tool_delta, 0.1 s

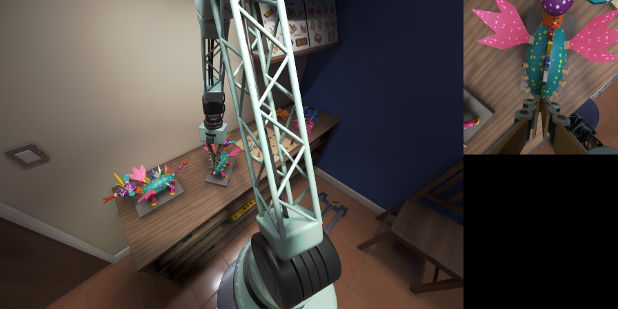R -96 653 596, -4 99 -12, 96 0 -27, 5. Camera 833, 0 70 71, 100 0 0

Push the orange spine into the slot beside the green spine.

R500500500500500500495
